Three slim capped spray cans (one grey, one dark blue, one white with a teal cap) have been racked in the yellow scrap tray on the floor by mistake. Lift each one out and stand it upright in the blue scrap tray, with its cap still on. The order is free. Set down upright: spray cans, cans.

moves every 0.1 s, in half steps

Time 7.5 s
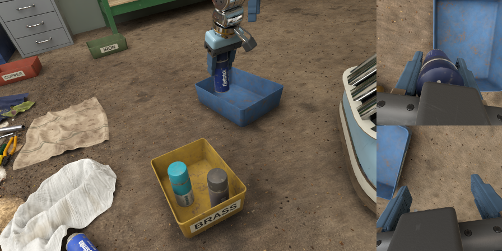C538 R553556482500600500533500594094e595438447 L514575418485594530590500544050e552461353

L540546596
L535564583
L528578565
L518580541
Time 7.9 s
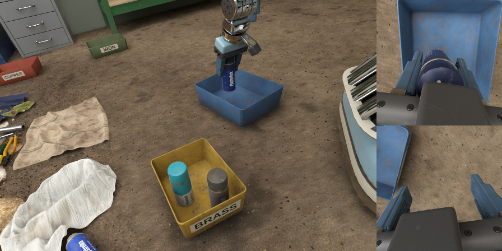C538 R553556482500600500533500594094e595438447 L521587434485594530590500544050e560479364

L510576521
L503560508
L499544501
L497524500
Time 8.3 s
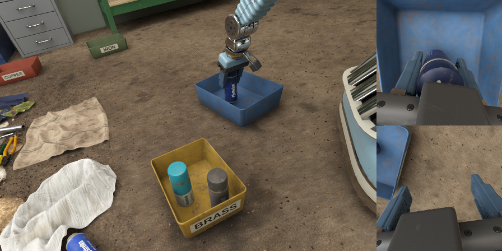C538 R553556482500600500533500594094e595438447 L522600438485594531590500544050e563496365

L499512499
L500504497
hold
hold
L500496500
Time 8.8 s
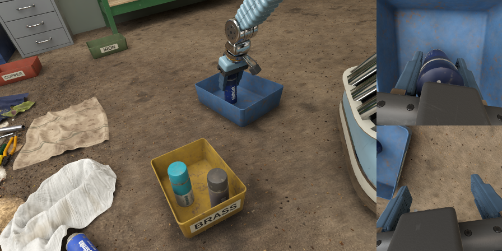C538 R553556482500600500533500594094e595438447 L522602438485594531590500544050e564498364

hold
hold
hold
L501496499500500500512
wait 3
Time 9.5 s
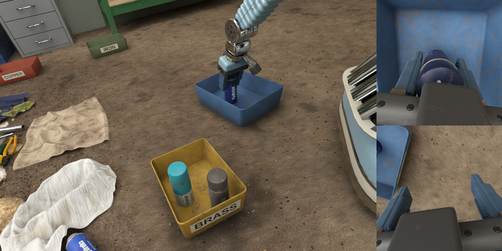C538 R553556482500600500533500594094e595438447 L522602438485594531590500544050e564498364

hold
hold
hold
hold
hold
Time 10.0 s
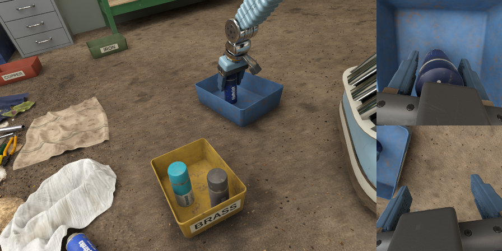C538 R553556482500600500533500594094e595438447 L522602438485594531590500544062e564498364

L500482497
L500462497
L499430499
L500406500
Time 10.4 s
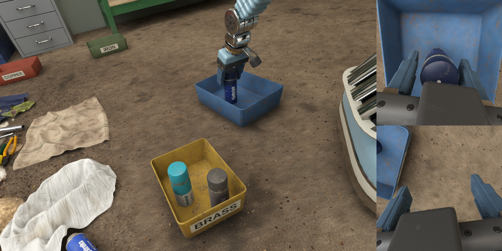C538 R553556482500600500533500594094e595438447 L522593438485594531590500544062e562490365

L497394483
L494396458497500500500
L487420425494500497500
L483450398493502496496
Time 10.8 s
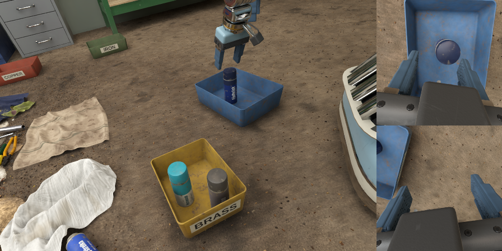C538 R553556482500600500533500594094e595438447 L520576428485595529590500544062e559467362

L477480378492502494500
L479494374490502496500
L477504373489500494500
L477510373487500493500
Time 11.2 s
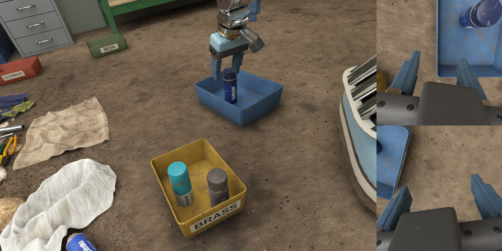C538 R553556482500600500533500594094e595438447 L516575404488597523590500544058e551456350

L477512373487500493500
L479512374486502494500
L479512374486502494500
L477512373486500494500
